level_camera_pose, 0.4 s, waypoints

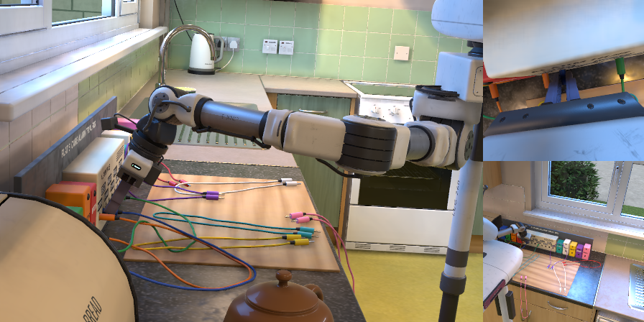R -217 394 1280, -46 89 1, -2 -2 100, 10. Base. Camera 456, 1 22 98, 100 -7 0
R446598570454589501498498600010 B500500500

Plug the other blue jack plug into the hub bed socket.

R444599571453585477498525597001
